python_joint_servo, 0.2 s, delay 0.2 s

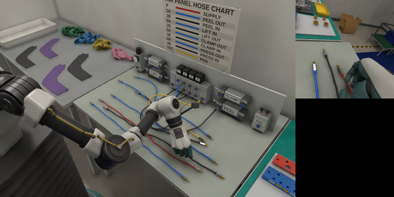R joints 2 51 82 19 -109 149, 287 -657 44, 12 -24 -96, -90 -44 0, 7, tips 18 32 106, 18 63 108, 6 44 74, -10 41 66, -21 39 59. Torso joints 359. Base. Camera -336 -771 854, 71 32 -63, 36 -93 -7
arm.servo_j([0.031, 0.895, 1.438, 0.335, -1.899, 2.603])
arm.gripper.move(0.007)
arm.move_thumb(0.018, 0.032, 0.106)
arm.move_index(0.018, 0.063, 0.108)
arm.move_middle(0.006, 0.044, 0.074)
arm.move_ring(-0.010, 0.041, 0.066)
arm.move_little(-0.021, 0.039, 0.059)
torso.move(0.359)
base.move(0.000, 0.000, 0.000)

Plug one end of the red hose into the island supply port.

arm.servo_j([0.115, 0.909, 1.257, 0.447, -1.965, 2.725])
arm.move_thumb(0.018, 0.031, 0.106)
arm.move_index(0.017, 0.063, 0.108)
arm.move_ring(-0.010, 0.041, 0.065)
